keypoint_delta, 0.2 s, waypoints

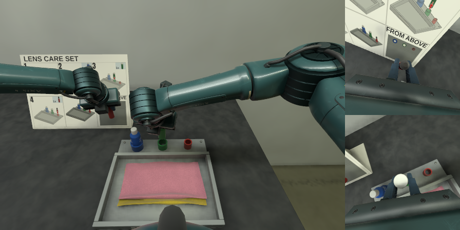R -36 376 383, 10 82 56, 98 1 -20, 27. L -236 372 468, -11 82 56, 98 0 20, 18. Base. Head 0 41. Camera 498, 0 66 75, 100 0 0

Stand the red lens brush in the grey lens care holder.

R501518502526500496474499506 L501500500480499497516499504 B500500500 E501499
